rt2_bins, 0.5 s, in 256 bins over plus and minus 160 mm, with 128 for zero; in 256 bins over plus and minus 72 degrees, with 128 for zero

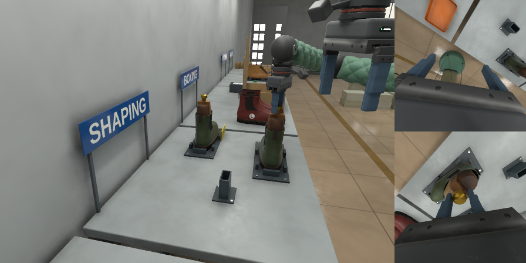R 556 -490 246, 0 0 -100, 71 70 0, 37. L 641 -28 402, 0 0 -100, 0 -100 0, 110. Camera 950 390 502, -11 -93 -35, -99 11 0

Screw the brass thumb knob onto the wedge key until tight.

0 128 128 128 128 128 179 216 128 128 128 128 128 128 0
